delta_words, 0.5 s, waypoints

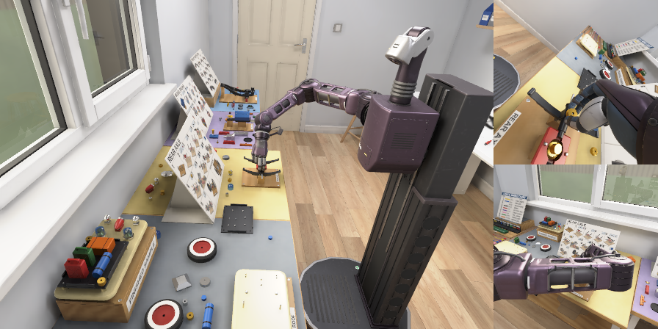R 85 642 1083, 0 100 0, -14 0 -99, 12, tips 14 26 104, 19 51 105, 4 51 105, -8 34 49, -18 34 44. Base. Camera 734, 2 50 86, 100 -3 0

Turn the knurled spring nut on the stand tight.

R up 1 near 1 cw 25 close 12t501526489i498490496m500488494r499501499l500501499 B500500500
